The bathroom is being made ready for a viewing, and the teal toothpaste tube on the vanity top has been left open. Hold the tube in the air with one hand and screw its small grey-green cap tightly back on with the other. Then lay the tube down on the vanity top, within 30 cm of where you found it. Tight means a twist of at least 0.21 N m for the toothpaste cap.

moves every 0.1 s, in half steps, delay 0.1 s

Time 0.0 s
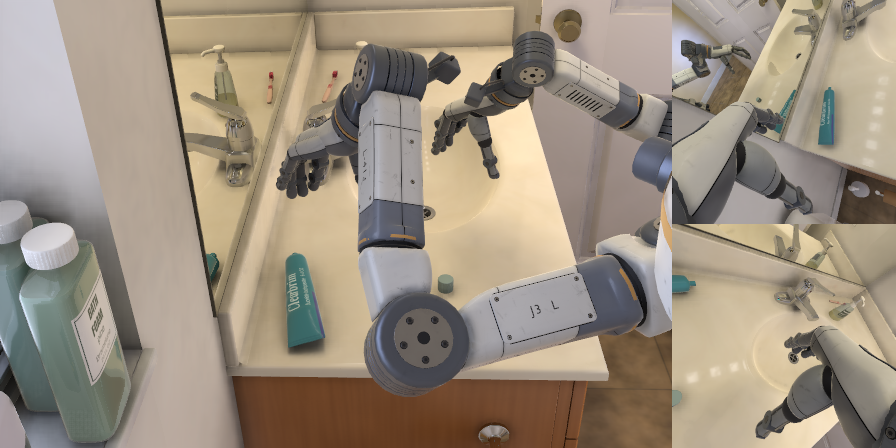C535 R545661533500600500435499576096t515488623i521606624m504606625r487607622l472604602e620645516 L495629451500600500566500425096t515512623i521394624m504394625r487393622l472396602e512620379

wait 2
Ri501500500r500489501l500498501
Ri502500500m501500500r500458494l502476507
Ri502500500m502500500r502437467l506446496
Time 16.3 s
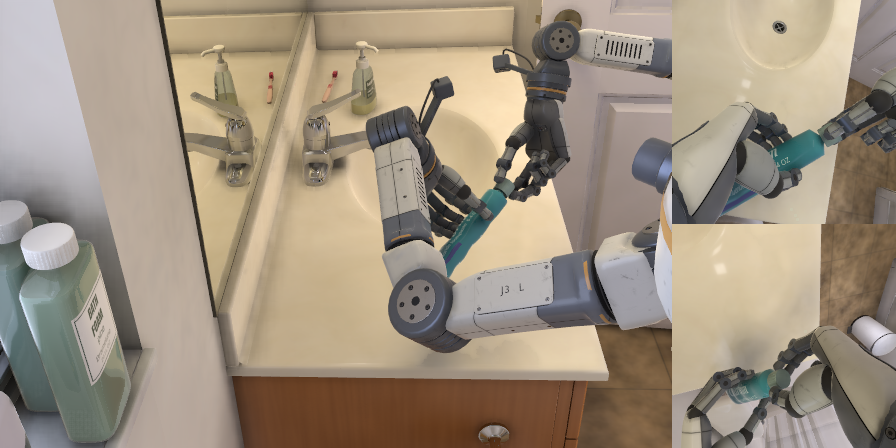C535 R557659508436543436550586509018t515529624i524562625m507563625r490540564l479539558e640626527 L543666497577563487533444424035t515479624i522430625m504428626r488427621l472431609e521648422

Rr500500497l501501498 Li498520494m501512495r500505499l501501501
Rr500500497l500500498
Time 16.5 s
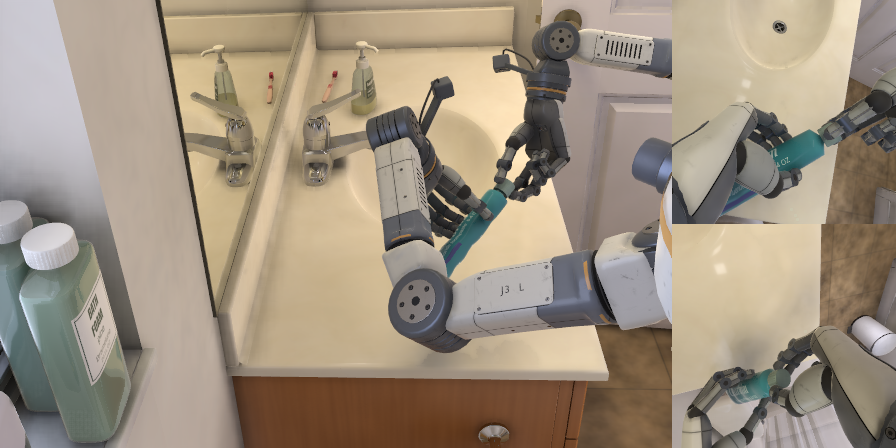C535 R556659508436543436550586509018t515530624i524562625m506563625r490540563l479539556e640626527 L543666497577563487533444424035t515479624i522430625m504428626r488427621l472431609e521648422

Rr500500497l500500498
R500500500497502497500t502519494i498490497m500491496l500500498
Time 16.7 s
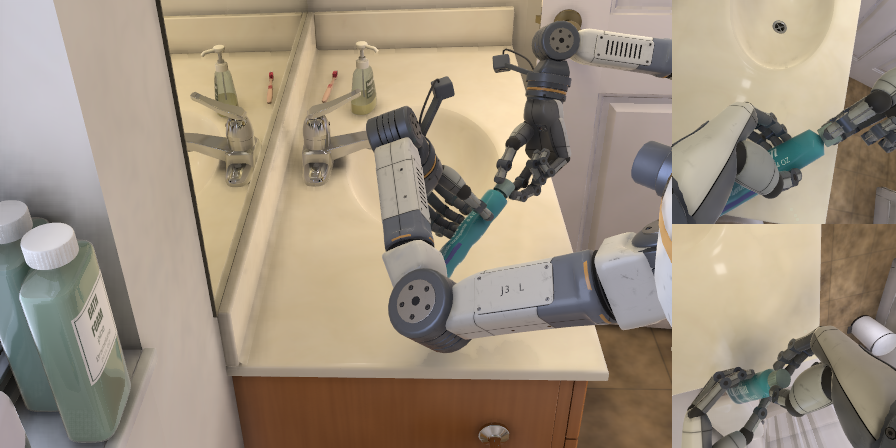C535 R556659508436543436550586509018t515530624i524562625m506563625r490540561l479540555e640626527 L543666497577563487533444424035t515479624i521430625m505428625r487427621l473431610e521648422

R500500500488508487500t503530488i497485495m500486494r500501498l500501498
R499500501480514481500t504532486i497484494m500485493r500501498l500501498
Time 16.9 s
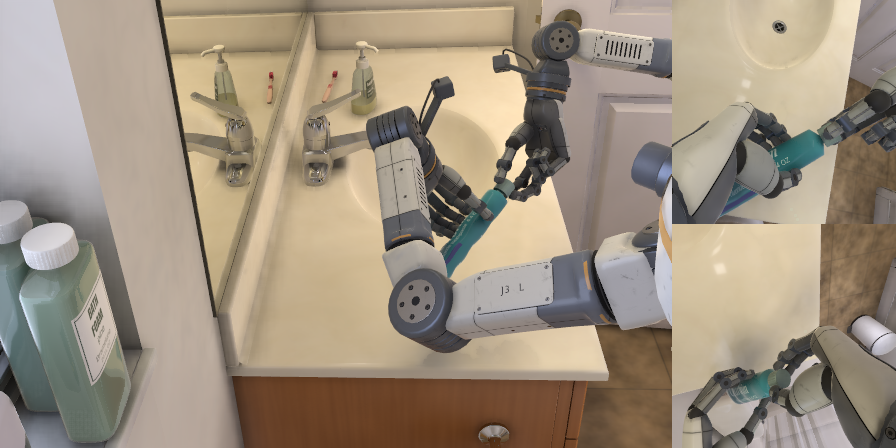C535 R556659508436543436550586508017t515530624i524562625m506562625r490540559l479540554e640626526 L543666497577563487533444424035t515479624i521430625m505428625r487427621l473431610e521648422

R499500501477516478500t504533486i497483494m499483493
R499500501477516478500t505532486m499483492r500501498l500501499
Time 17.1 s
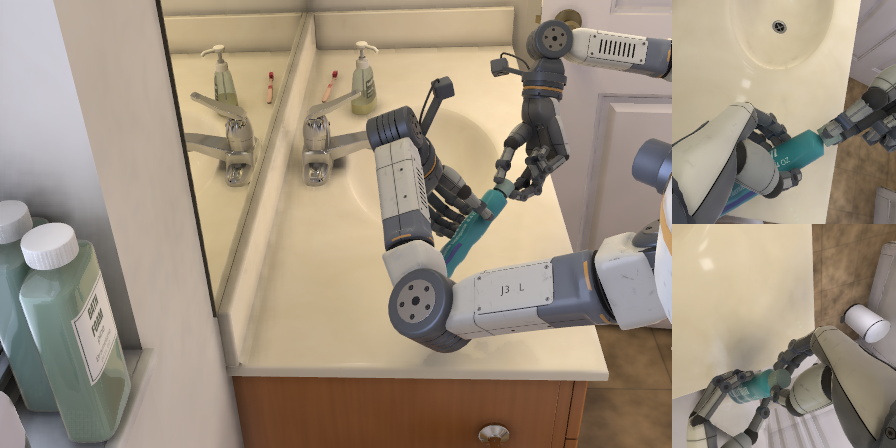C535 R556659508436543436555583502016t514531624i523562625m506562625r490540558l479540553e637626526 L543666497577563487533444424035t515479624i521430625m505428625r487427621l473431610e521648422

R499498501478516476500t506532486l500501499
R500498500478514476500t508532486r499501499
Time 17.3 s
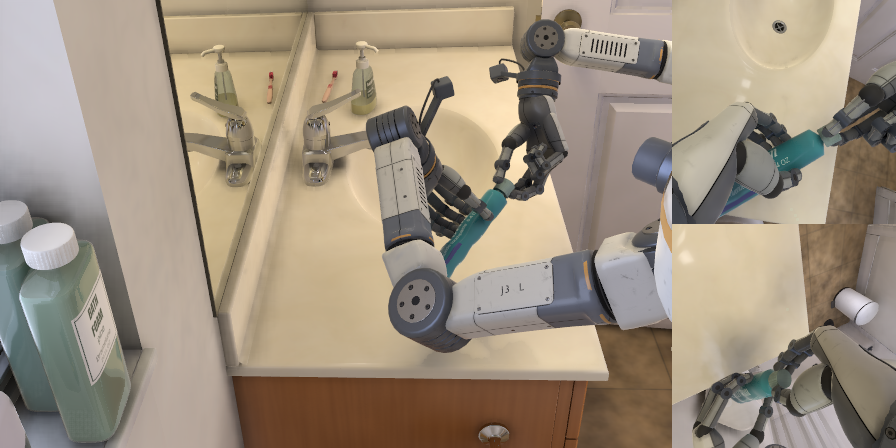C535 R556659508436543436563577488016t512531624i523561625m506563625r490541557l478541552e635626526 L543666497577563487533444424035t515479624i521430625m505428625r487427621l473431610e521648422

R500500500477516478500
R500500500477516478500t510533486i498485494r500502499e480498496
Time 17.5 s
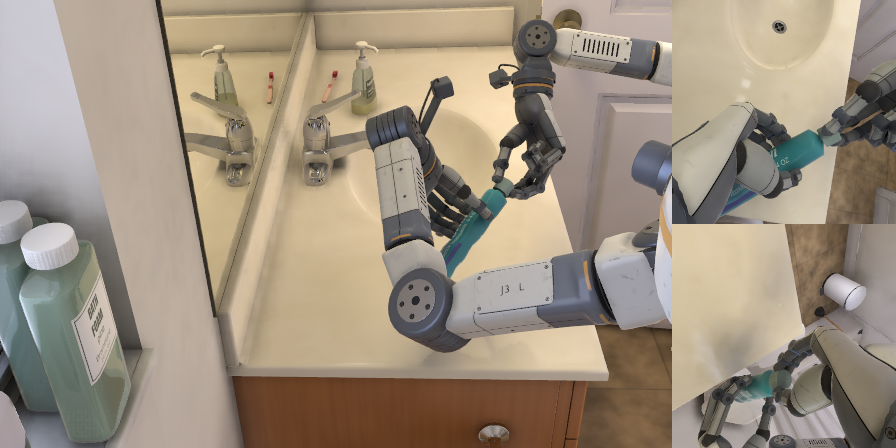C535 R556659508437544436569569479016t510531624i523560625m507563625r490541556l478542551e632626525 L543666497577563487533444424035t515479624i521430625m505428625r487427621l473431610e521648422

R500500500476516476500e480492496
R499500501476516476500t513533485m498482491
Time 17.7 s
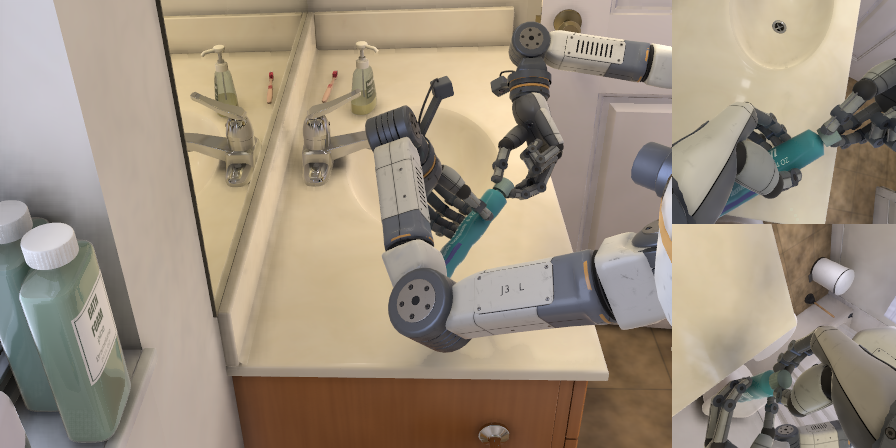C535 R556659508436543436573561469015t509531623i523559625m507563625r490542556l478542551e630626525 L543666497577563487532444424035t515479624i521430625m505428625r487427621l473431610e521648422

R499500501477516478500
R501500501481514479500
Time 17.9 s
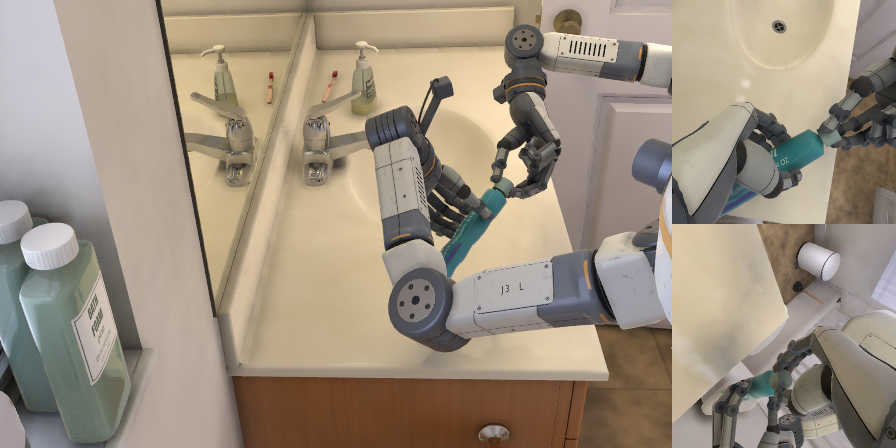C535 R556659509437543436576551459015t508531623i524559625m507563625r490543556l478542551e628626524 L543666497577563487532444424035t515479624i521430625m505428625r487427621l473431610e521648422

R501498501491508490500t516533486m498480491 Lt502464487m500511496l499502499
hold
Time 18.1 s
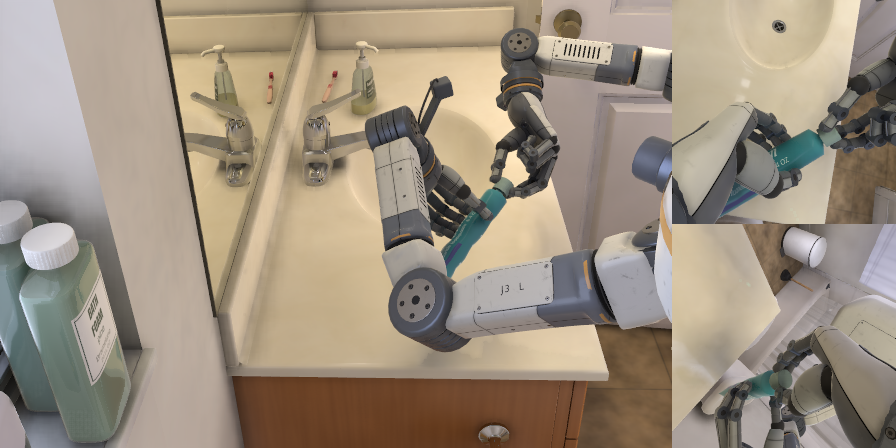C535 R556660509437543436577542452015t508532623i524559625m507564625r490543556l478542551e626627524 L543666497577562487532444424035t515479624i521430626m505428625r487427621l473431610e521648423

R500500500t518533485m498480490
hold
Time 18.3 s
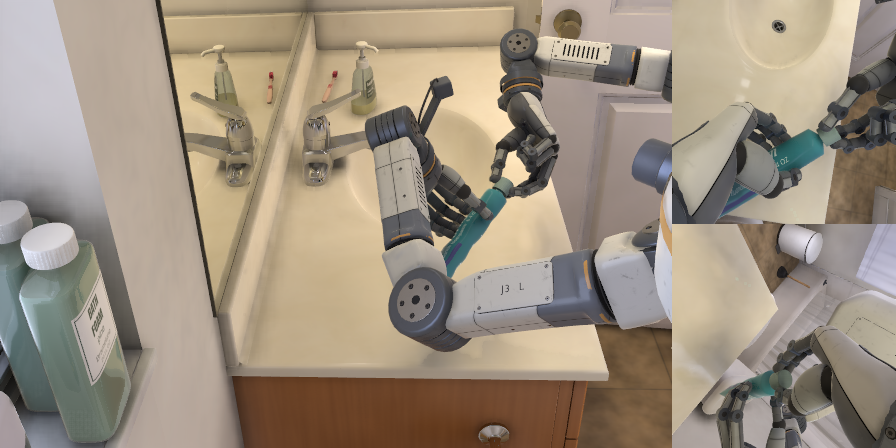C535 R556660509436543436577540451015t508531623i524559625m507564625r490543556l478542551e626627524 L543666497577562487532444424035t515479624i521430626m505428625r487427621l472432609e521648423

R501498499501498501500e504492502
R501498499508494509500
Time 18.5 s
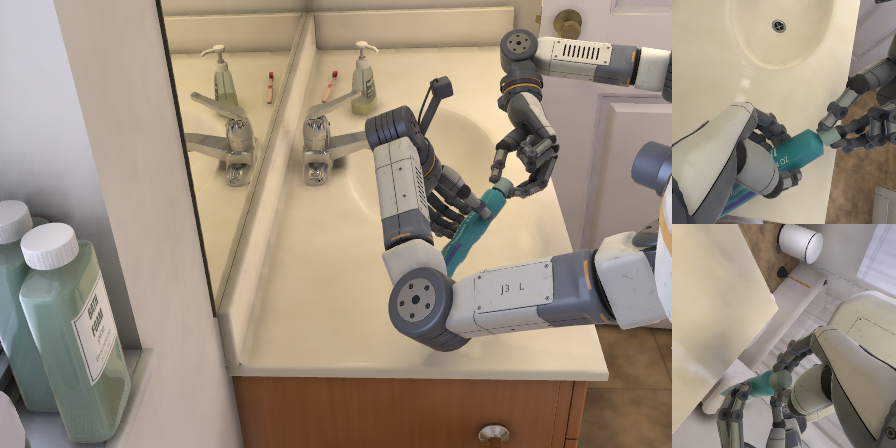C535 R556660509436543436577541451015t508531623i524559625m508564625r490543556l478542551e626627524 L543666497577562486532444424035t515479624i521429626m505428625r487427621l472432609e521648423

R501498499514492515500t518534484m497480490
R503498497514490515500 L500500500
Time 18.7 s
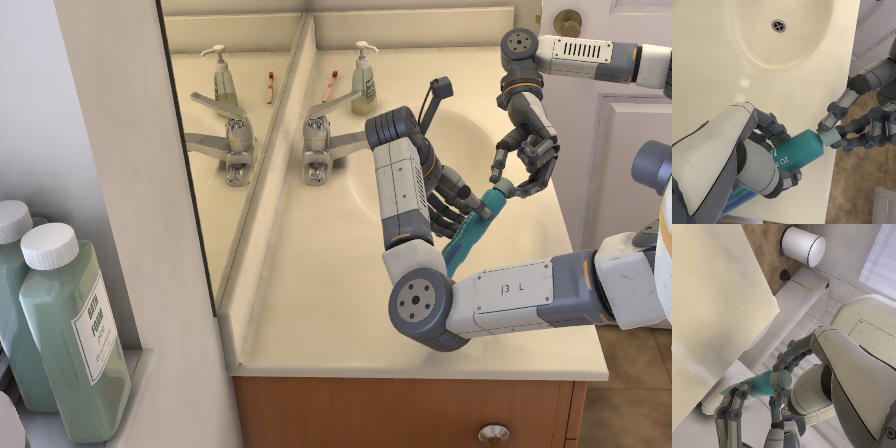C535 R556659508437543436577543453015t509531623i524559625m508564625r490543556l478542551e627626524 L543666497577562486532444424035t515479624i521429626m505428625r487427621l472432609e521648423

R503498497511492512500t511521493i498491497m499488495
R501500499508494509500t499503499i499497499m502499500
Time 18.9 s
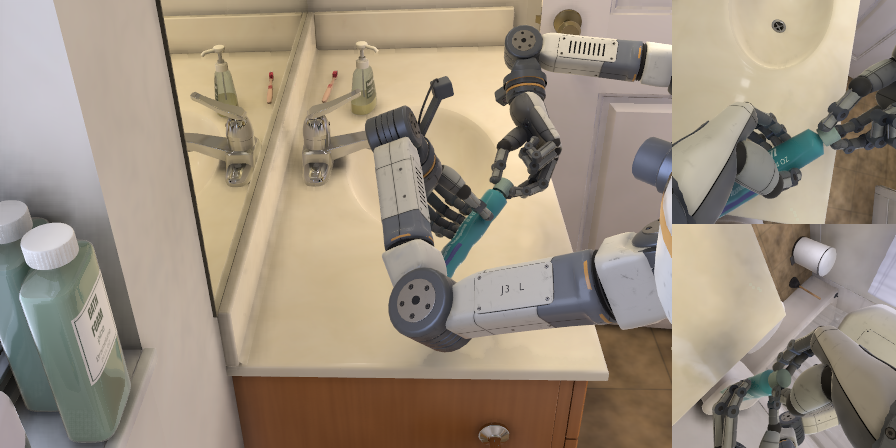C535 R556659508436543436576552460015t513531624i524561625m504561624r490543556l478542551e629625525 L543666497577562486532444424035t515479624i521429626m505428625r487427621l472432609e521648423

R501500499505496506500t496498500i499500500m502504501
R503500500503498503500t497496500i499502500m501506501
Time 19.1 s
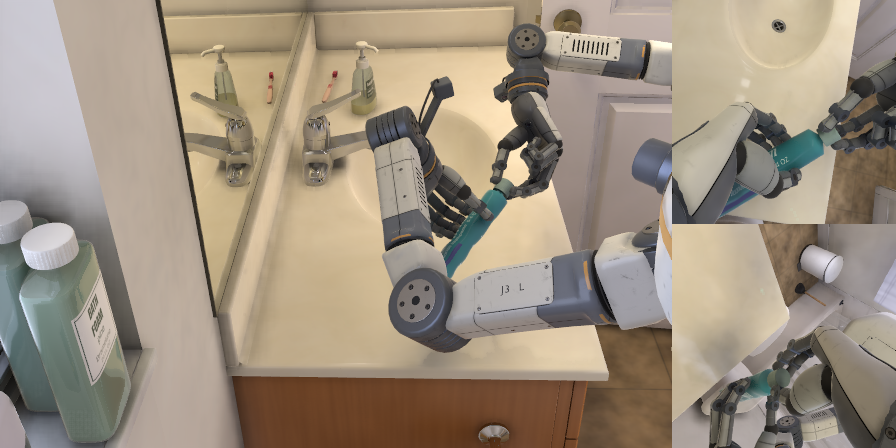C535 R556659508436543436574556464016t513530624i525561625m505562625r490543556l478542551e630625525 L543666497577562486532444424035t515479624i521429626m505428625r487427621l472432609e521648423

R503498503t499493499i500507499m501510500r500499501l500499501
R507494507t502487500i500515500m502513500r500499502l500500503
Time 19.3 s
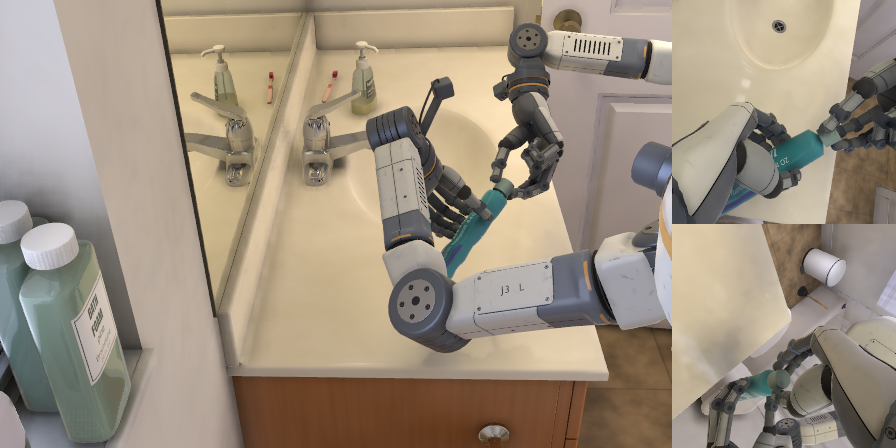C535 R556659508436543436574558465020t511528624i524562625m506564625r490543556l478542551e630625525 L543666497577563487532444424035t515479624i521430626m505428625r487427621l472432609e521648422

R514490515501500501500t504490500i500513500m501508500r500498506l500499503 L496502501500498503500
R523482522504498504500t504496501i500507500m500503500r500499504l501498506 L488506505498494507500
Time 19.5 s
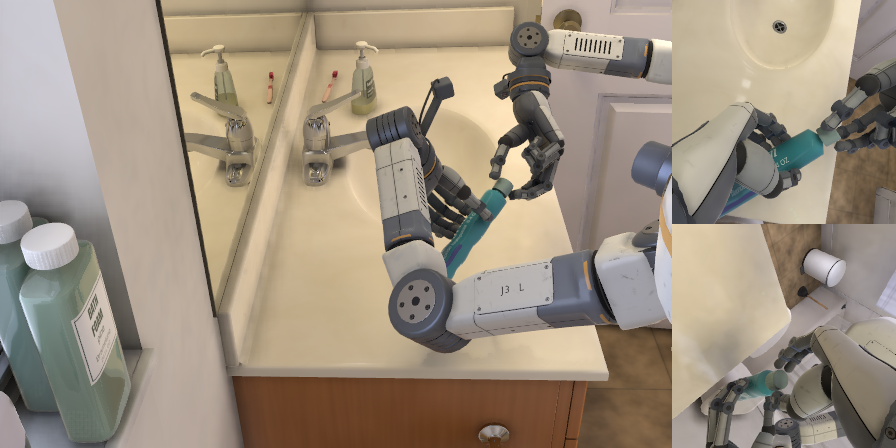C535 R557659509436543436574558465033t511522624i524569625m507572625r490542557l478541552e631625525 L543666497577563487533444424035t515479624i521429626m505428625r487427621l472432609e521648422

R531472531509492510500r500499506l501499503 L477514513497488514500m500512496l501500500
R539462540516488518500i500499500r500499505l500500503 L458524522498480524500
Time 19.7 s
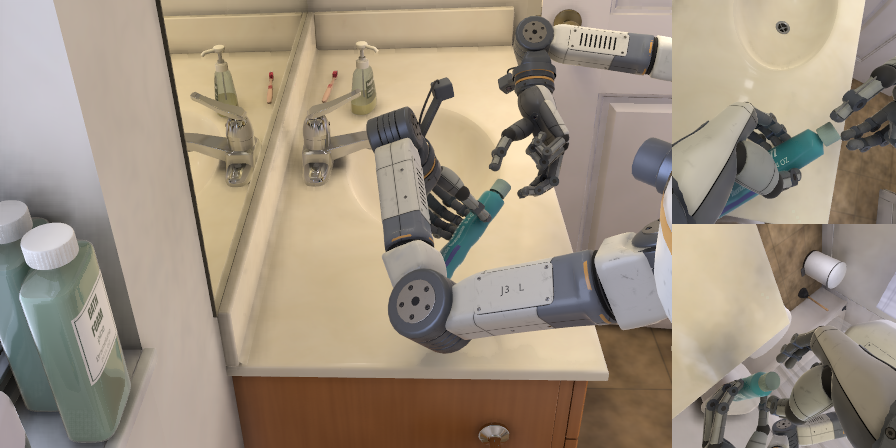C535 R559657510436543436573559466044t513517624i524576625m507576625r490541560l478541554e633624526 L542667497576564488534445424035t515479624i521429626m505428625r487427621l472432609e521648422

R543456544523484522500l500500502 L445534529497474532500
R542454543527482527500 L435542533494468538500
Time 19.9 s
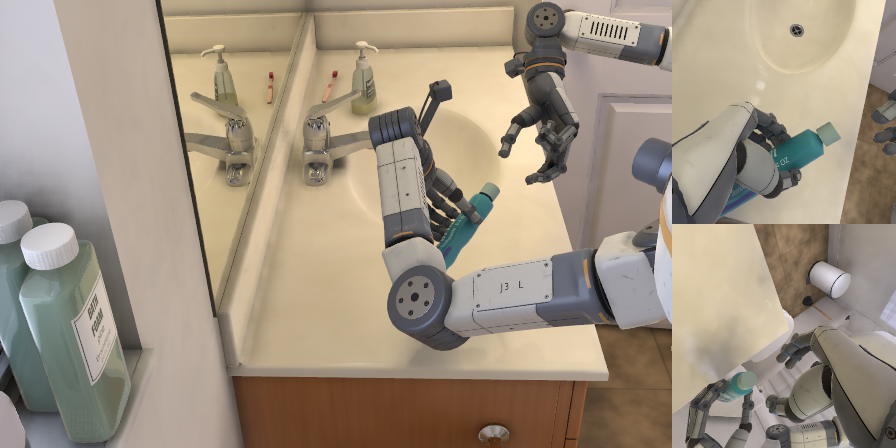C535 R564653515436543436571566473043t515518624i524576625m507575625r490541564l479540557e637622527 L537670500571570493545447428035t515479624i520429626m505428625r487427621l472432609e520647423

R537460537524482527500 L429546538494464541500
R526472525518486519500l500500501 L430544540495464542500
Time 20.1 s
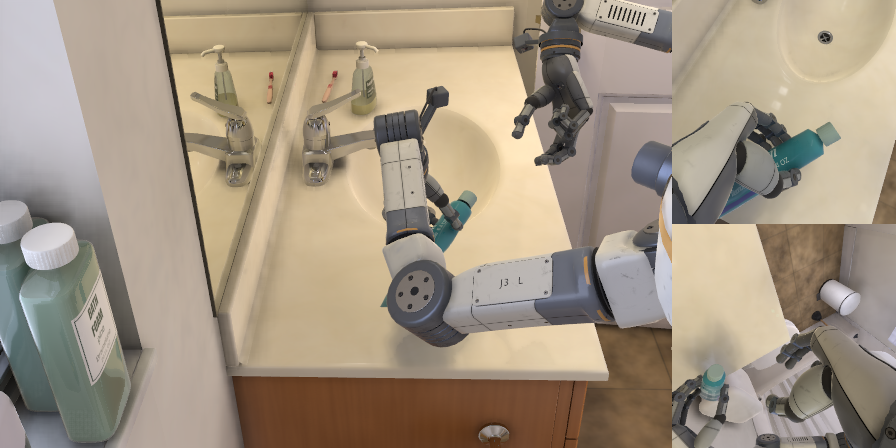C535 R568649519436543436567572482042t515518625i524575625m507575625r490540565l478540558e643619527 L532674503563577497556451433035t515479624i520429626m505428625r487427621l473432609e520646424

R516482515512492510500r500500501 L428546539495464542500
R505492506506496503500 L430546540495466542500
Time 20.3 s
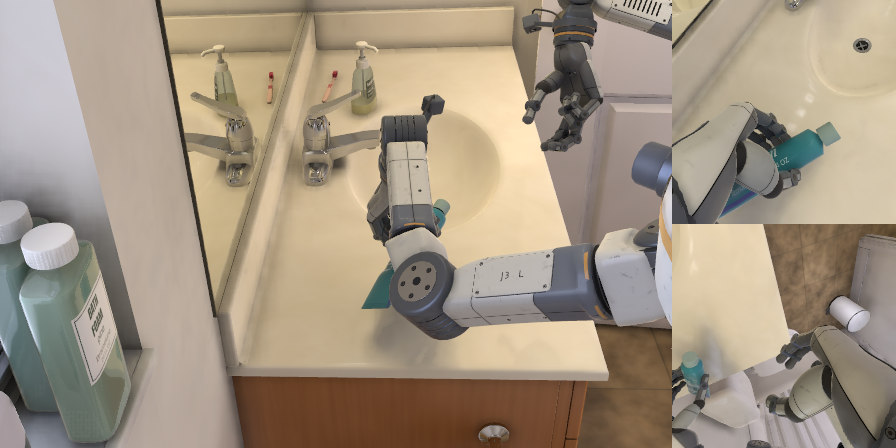C535 R572644523436543436559580495042t515518625i524575625m507575625r490540565l478540559e646618527 L521681508547588504575462446035t515479624i520430626m505428625r487427621l473432609e521645427

Rl501499501 L435546538496466539500
L446542533497472535500
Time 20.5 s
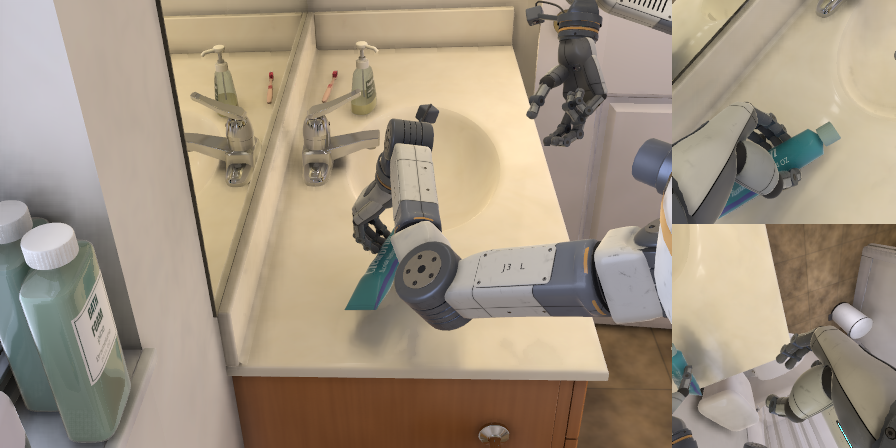C535 R573643524437544436558581498042t515518625i524575625m507575625r490540566l478540559e647617527 L513686512533594507586473457035t515479624i520430626m505428625r487427621l473432609e524645431

L459538524497480527500
L475536515498486518500
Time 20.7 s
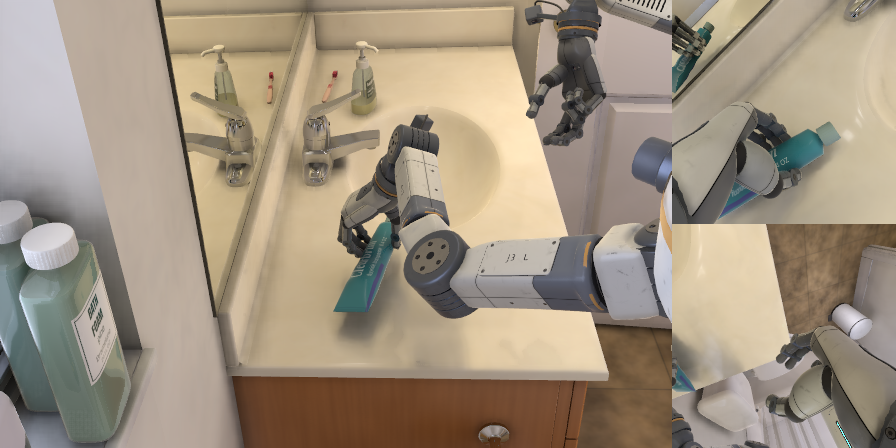C535 R573643524437544436558581498042t515518625i524575625m507575625r491540566l479539560e647617527 L506691516520598508593484467035t515479624i520430626m505428625r487427621l473432609e527645436

L488530508
L496528504500498503500
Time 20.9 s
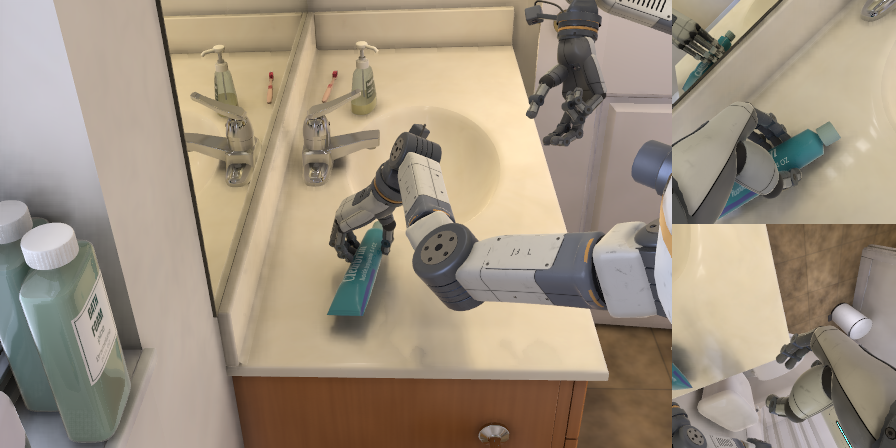C535 R573643524437544436558581498042t515518625i524575625m507575625r491540566l479539560e647617527 L503695517512599508596490473035t515479624i520430626m505428625r487427621l473432609e529645439

L499522501
L500514500
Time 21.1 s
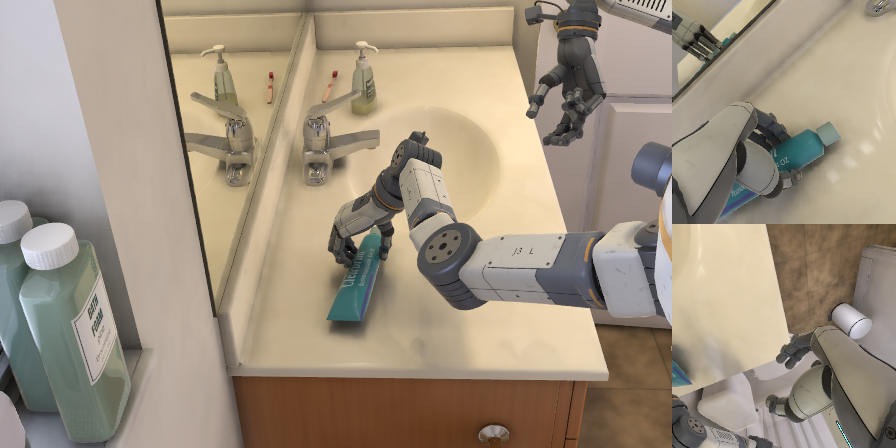C535 R573643524437544436558581498042t515518625i524575625m507575625r491540566l479539560e647617527 L502699518511599508596491473035t515479624i520430626m505428625r487427621l473432609e531646440

L501508499t501478494i500512497m500507498r501503499l500501500
Lt500496500i500502500m500501500r500501500l500501500
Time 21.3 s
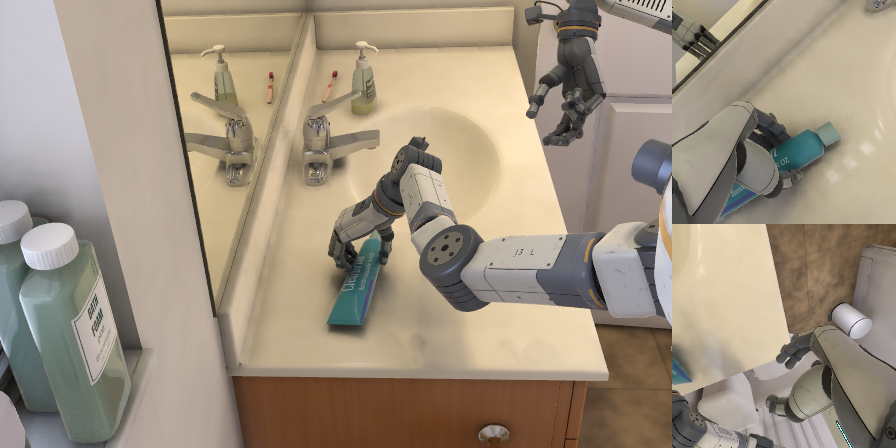C535 R573643524437544436558581498042t515518625i524575625m507575625r491540566l479539560e647617527 L502701518511599508596492473035t515479624i520430626m505428625r487427621l473432609e531647440

Lt500502500i500498500m500498500r500498500l500498500
L500502500t500503500i500496500m500496500r500496500l500495500
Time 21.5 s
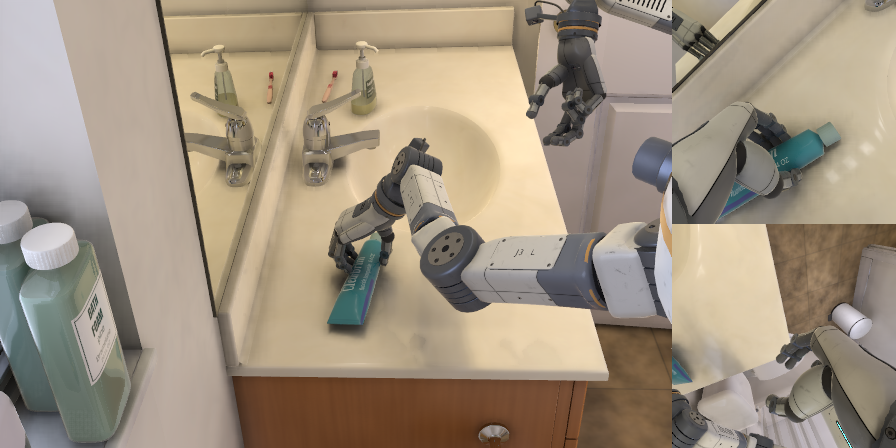C535 R573643524437544436558581498042t515518625i524575625m507575625r491540566l479539560e647617527 L502701518511599508596492473036t515479624i521429626m504428625r488427621l473433609e531647440

Lt500507500i500492500m500492500r500493500l499491501
Lt500513499i500486499m500487500r500487500l500485500
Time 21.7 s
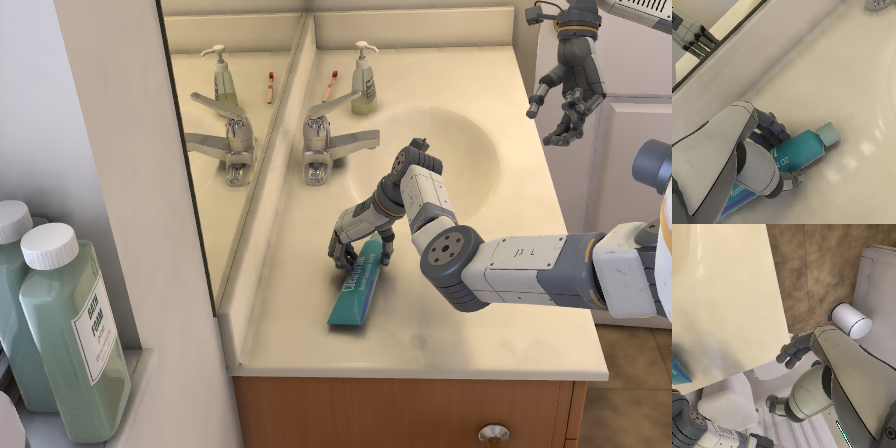C535 R573643524437544436558581498042t515518625i524575625m507575625r491540566l479539560e647617527 L502701518511599508596492473040t515482624i521427626m504426625r487425621l473430609e531647440

Lt500509500i500490500m500492500r500492500
Lt500504500i500495500r500496500
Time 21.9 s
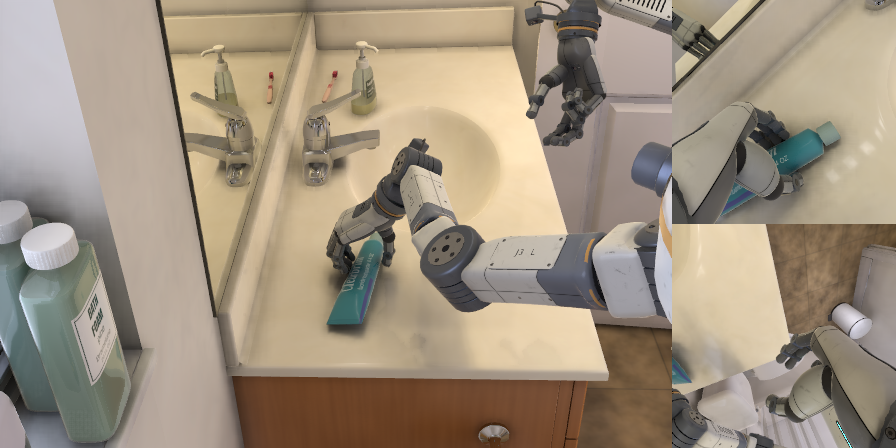C535 R573643524437544436558581498042t515518625i524575625m507575625r491540566l479539560e647617527 L502701518511599508596492473053t515488624i521420626m504419625r487419621l472422610e531647440

Lt500499500l500496500
Li500501500
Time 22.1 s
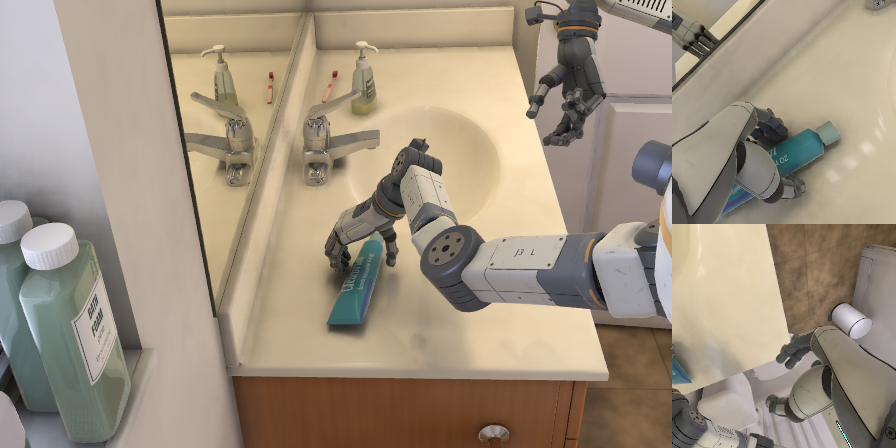C535 R573643524437544436558581498042t515518625i524575625m507575625r491540566l479539560e647617527 L502701518511599508596492473062t515492624i521415626m504415625r487415621l473415609e531647440

Lt500499500
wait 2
L500492500
L499482499
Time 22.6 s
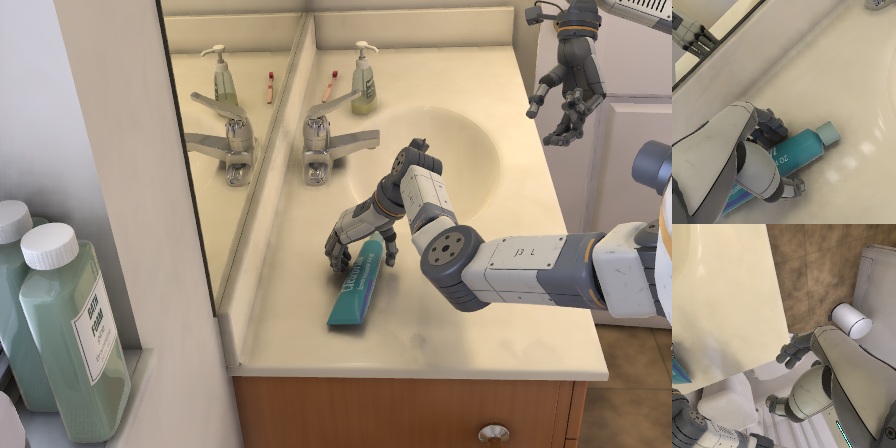C535 R573643524437544436558581498042t515518625i524575625m507575625r491540566l479539560e647617527 L502701518511599508596492473061t515491624i521415626m504415625r487415621l473413609e531647440

L500466494
L502450490
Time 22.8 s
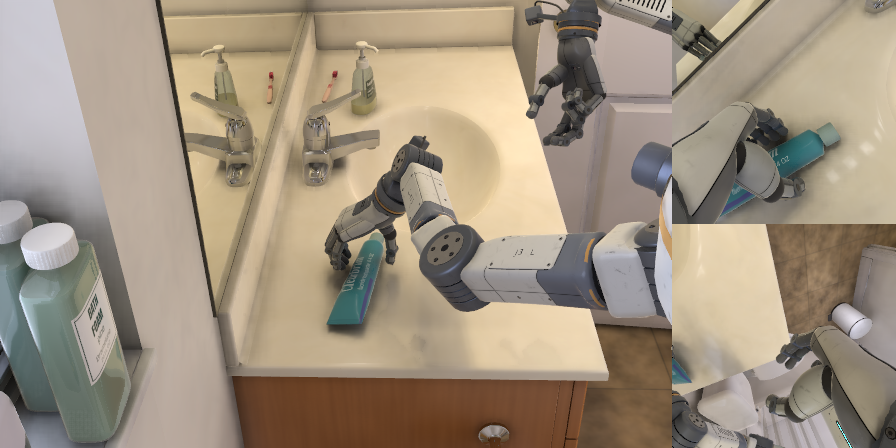C535 R573643524437544436558581498042t515518625i524575625m507575625r491540566l479539560e647617527 L502700518511599508596492473060t515491624i521415626m504415625r487415621l473413609e531646440

L505436482e474480481
L507428469e467478473
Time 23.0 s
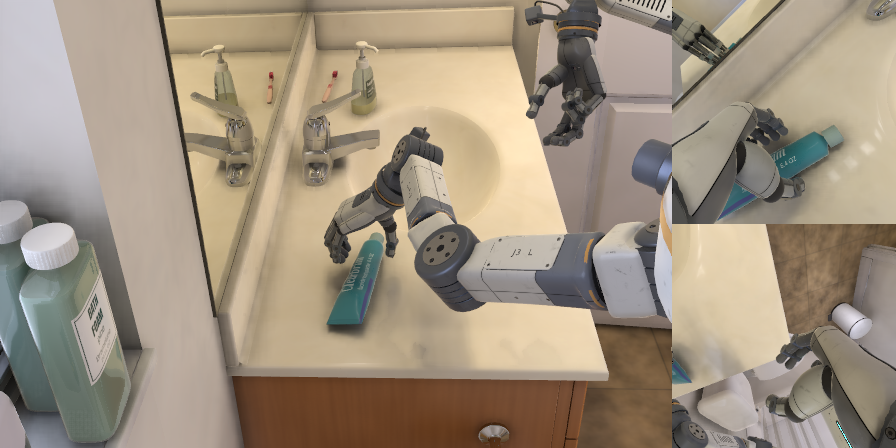C535 R573643524437543436558581498042t515518625i524575625m507575625r491540566l479539560e647617527 L502694517511599508596492473060t515491624i521415626m504415625r487415621l473413609e529645438

L510426461e469482469
L510430461e474484472
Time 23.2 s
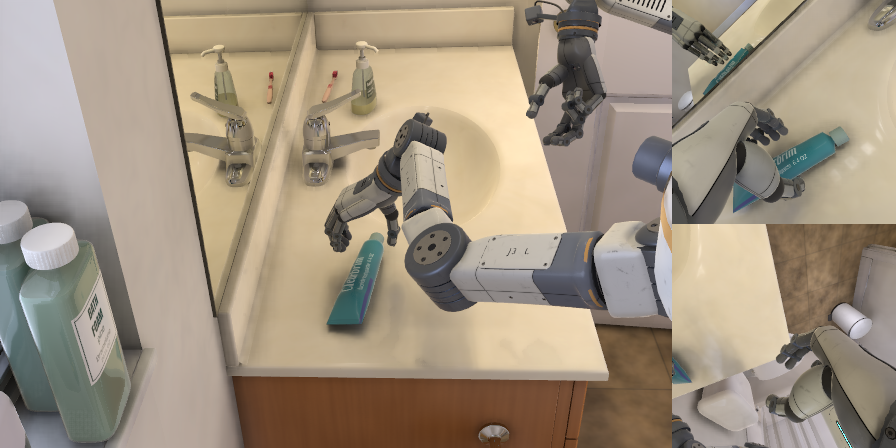C535 R573643524437543436558581498042t515518625i524575625m507575625r491540566l479539560e647617527 L503686514511599508596492473060t515491624i521415626m504415625r487415621l473413609e525643435

L508450471e482486481
L504466480
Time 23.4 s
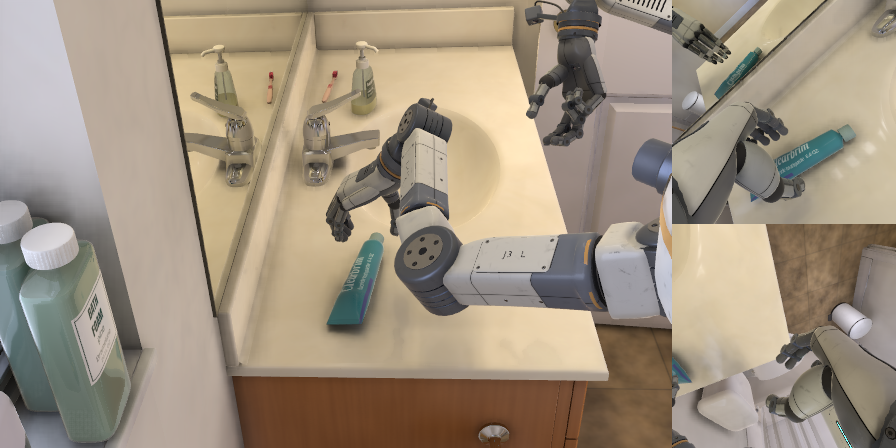C535 R573643524437543436558581498042t515518625i524575625m507575625r491540566l479539560e647617527 L504678510511599508596492473060t515491624i521415626m504415625r487415621l473413609e522641432

L500486492
L500496497
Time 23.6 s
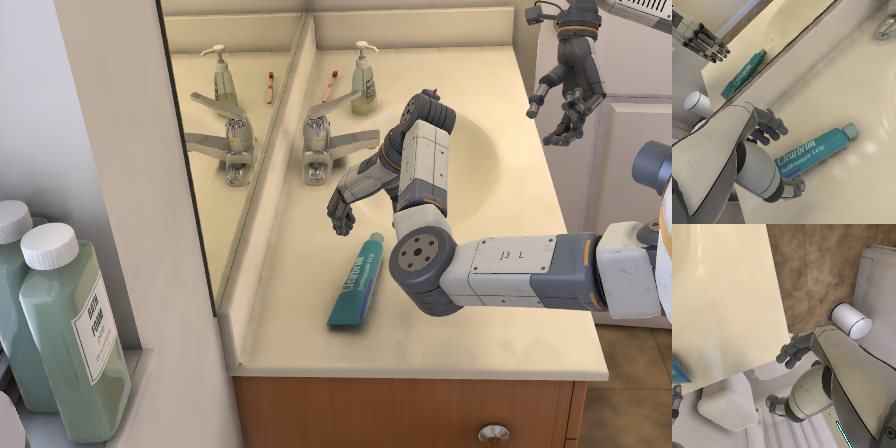C535 R573643524437543436558581498042t515518625i524575625m507575625r491540566l479539560e647617527 L505674507511599508596492473060t515491624i521415626m504415625r487415621l473413609e521640430

hold
L500500500500498500500
hold
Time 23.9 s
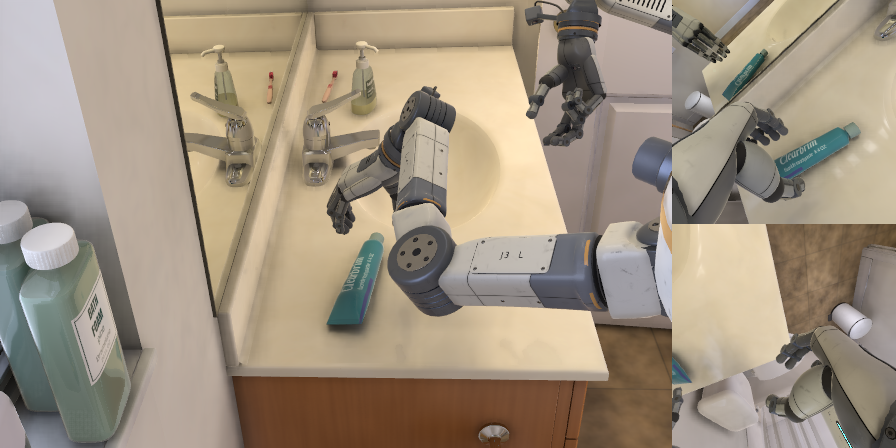C535 R573643524437544436558581498042t515518625i524575625m507575625r491540566l479539560e647617527 L505674507511599508596492473060t515491624i521415626m504415625r487415621l473413609e521640430

L501500501500500500500
hold
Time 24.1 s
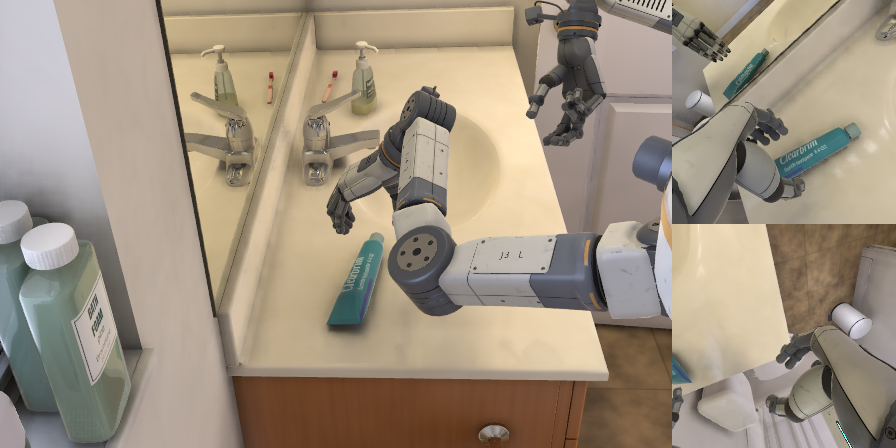C535 R573643524437544436558581498042t515518625i524575625m507575625r491540566l479539560e647617527 L505674507511599508596492474060t515491624i521415626m504415625r487415621l473413609e521640430

L500500500
hold
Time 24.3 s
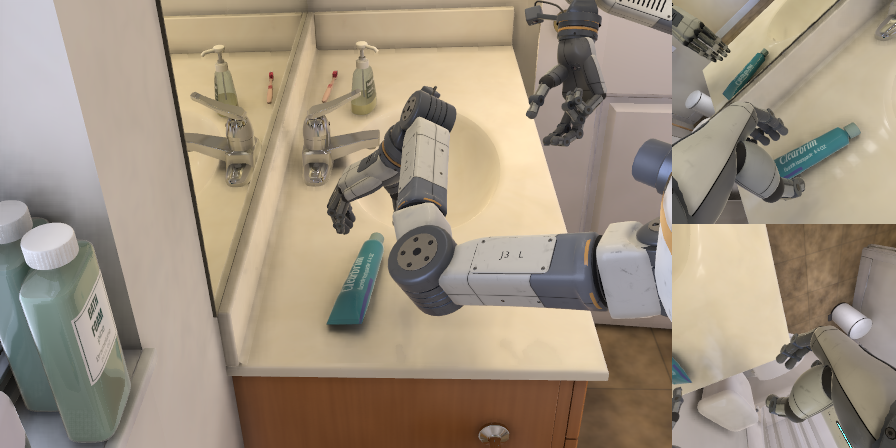C535 R573643524437544436558581498042t515518625i524575625m507575625r491540566l479539560e647617527 L505674507511599508596492474060t515491624i521415626m504415625r487415621l473413609e521640430

hold
hold
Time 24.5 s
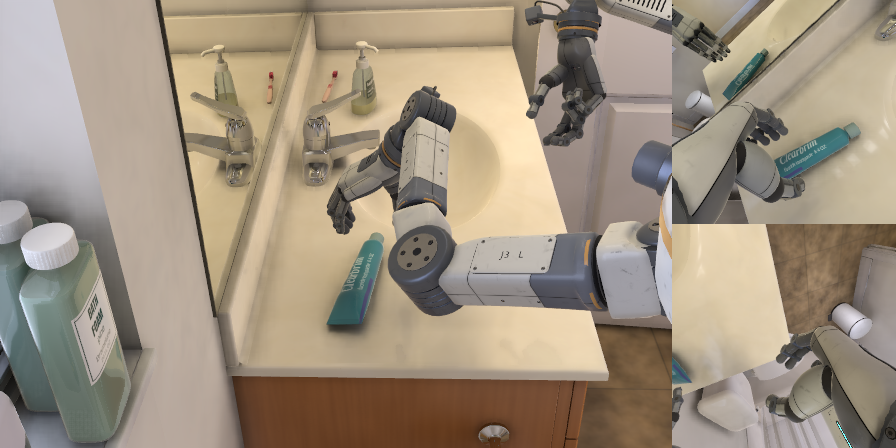C535 R573643524437544436558581498042t515518625i524575625m507575625r491540566l479539560e647617527 L505674507511599508596492474060t515491624i521415626m504415625r487415621l473413609e521640430

hold
hold
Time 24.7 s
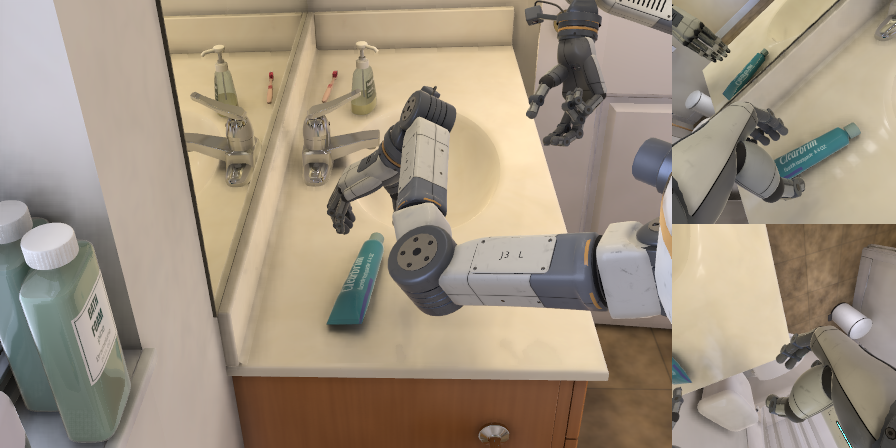C535 R573643524437544436558581498042t515518625i524575625m507575625r491540566l479539560e647617527 L505674507511599508596492474060t515491624i521415626m504415625r487415621l473413609e521640430

done
